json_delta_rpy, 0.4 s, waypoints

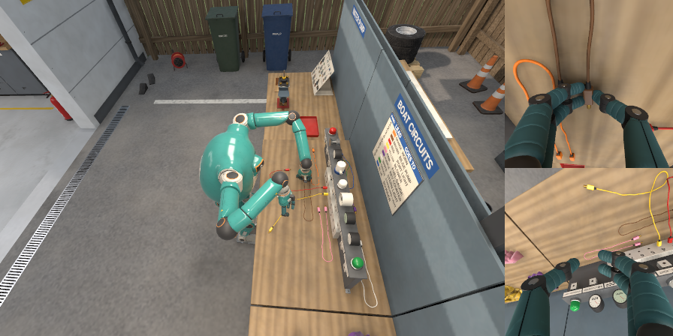R 340 -369 1153, 21 -9 -97, 33 94 -1, 27, tips 0 -22 145, 12 21 146, -12 21 146. L 467 66 818, 5 20 -98, -100 1 -4, 9, tips 0 12 144, 12 -14 145, -12 -13 146. Base. Camera 278 -928 2197, -11 61 -78, 99 8 -7

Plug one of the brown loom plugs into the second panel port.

{"right": {"position": {"x": 0.1, "y": 0.0, "z": 0.0}, "grip": 0.22, "thumb": {"thumb_x": 0.0, "thumb_y": -0.7, "thumb_z": -0.6}, "index": {"index_x": 0.0, "index_y": 0.7, "index_z": -0.6}, "middle": {"middle_x": 0.0, "middle_y": 0.7, "middle_z": -0.6}}, "left": {"position": {"x": 0.5, "y": -1.6, "z": 30.4}, "rotation": {"roll": -0.4, "pitch": 0.1, "yaw": -9.3}, "grip": 0.00, "thumb": {"thumb_x": 0.0, "thumb_y": -23.0, "thumb_z": -12.0}, "index": {"index_x": 0.0, "index_y": 20.1, "index_z": -8.0}, "middle": {"middle_x": 0.0, "middle_y": 20.0, "middle_z": -9.0}}}
